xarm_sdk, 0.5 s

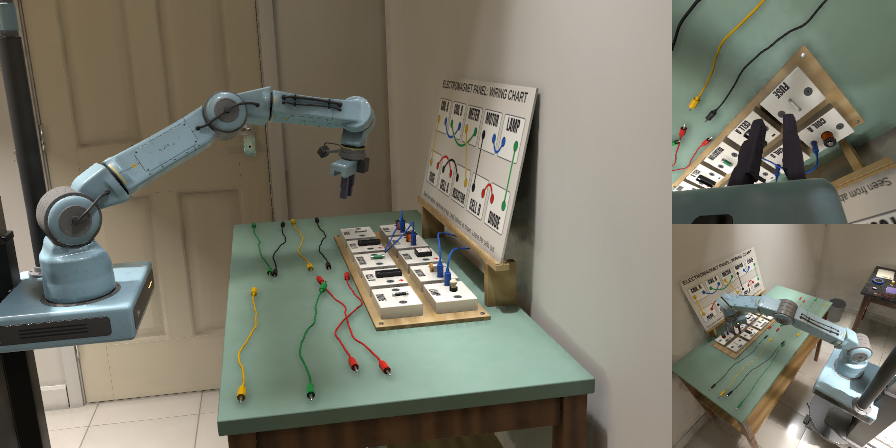R 690 223 943, -15 10 -98, 53 85 0, 21. Base. Camera 468 -1476 1304, 11 96 -25, 99 -12 -6
arm.set_servo_cartesian([689.6, 223.2, 943.3, 179.9, -10.1, 147.7])
arm.set_gripper_position(245)
base.move(0.0, 0.0, 0.0)

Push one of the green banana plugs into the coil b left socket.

arm.set_servo_cartesian([648.9, 285.2, 935.4, 179.9, -23.8, 131.1])
